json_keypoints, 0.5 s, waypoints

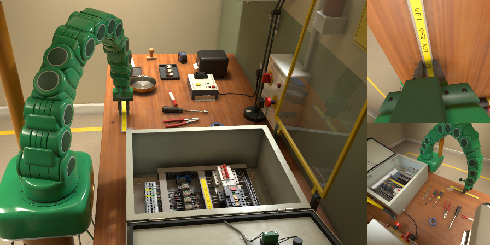R 280 603 16, 0 0 -100, 100 1 0, 24. Camera 322 -928 1007, 13 81 -57, 99 -13 5
{"arm": {"points": [279.1, 603.2, 136.3, 257.6, 602.5, 16.2, 301.7, 602.8, 16.4]}}

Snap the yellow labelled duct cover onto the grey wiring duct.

{"arm": {"points": [284.5, 595.3, 223.8, 274.7, 594.8, 103.7, 295.2, 594.9, 103.8]}}
